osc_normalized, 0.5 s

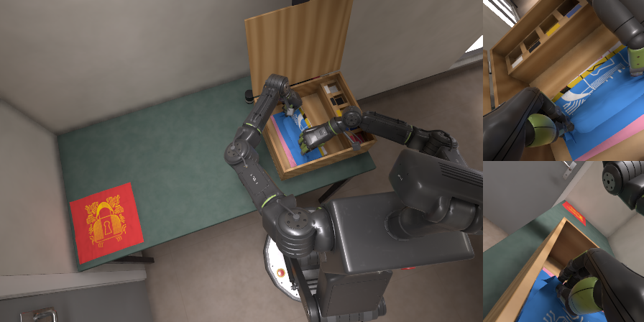R 379 68 61, -5 25 -97, -23 94 26, 0, tips 18 48 120, 22 59 125, 5 38 120, -12 48 122, -28 49 109. L 551 117 63, -6 25 -97, -20 95 26, 0, tips 13 -52 122, 22 -48 125, 2 -48 126, -12 -47 121, -28 -49 109. Base. Camera -19 337 1194, 32 -1 -95, -12 -99 -3

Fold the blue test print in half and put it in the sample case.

[-0.008, 0.036, -0.088, -0.109, -0.026, 0.000, 1.00, 0.000, 0.000, 0.000, 0.000, 0.000, 0.000, 0.000, 0.000, 0.000, 0.000, 0.000, 0.000, 0.000, 0.000, 0.000, -0.009, 0.043, -0.109, -0.118, -0.016, 0.001, 1.00, 0.000, 0.000, 0.000, 0.000, 0.000, 0.000, 0.000, 0.000, 0.000, 0.000, 0.000, 0.000, 0.000, 0.000, 0.000, 0.000, 0.000, 0.000]
